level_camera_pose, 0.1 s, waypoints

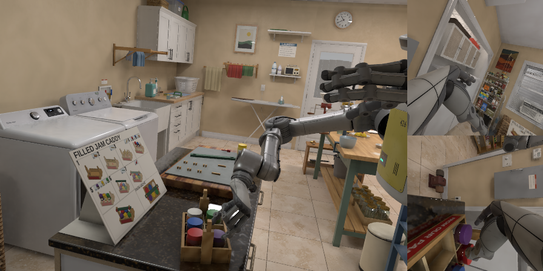R 86 454 780, -65 71 -25, 36 0 -93, 40, tips 12 12 134, 16 89 136, 7 47 80, -11 43 71. L 220 30 467, -76 34 56, 65 40 64, 104, tips 9 10 133, 25 -112 135, 6 -113 135, -11 -113 131. Base. Camera 1465, 2 23 97, 100 -9 0
R521614445435571475536500407040t500500500i500500500m500500500r500500500 L555508367424534556565540564104t500500500i500500500m500500500r500500500 B500500500

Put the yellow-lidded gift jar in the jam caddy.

R522602447435572475536500407040 B500501500
